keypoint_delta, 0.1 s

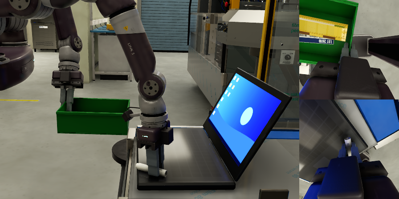R 25 393 711, 7 100 -3, -46 0 -89, 17. L -268 312 954, 1 88 -47, -100 0 -2, 8. Camera 1206, 1 28 96, 100 -2 0

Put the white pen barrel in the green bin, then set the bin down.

R495469505498500497502500505 L500500500505499500496499500
